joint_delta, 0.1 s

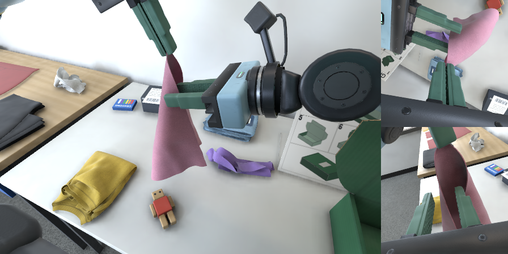R joints 144 20 -104 108 139 -7 -29, 448 156 1110, 6 95 -30, 100 -7 0, 31. L joints 135 45 -59 102 111 -103 -108, 465 183 1180, 19 -36 -91, -5 93 -38, 1. Torso joints 365. Base. Head 23 41. Camera 206 33 1274, 69 29 -66, 39 -92 0

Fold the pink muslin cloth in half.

R499482496489495510504500 L500500500500500500500499 B500500500
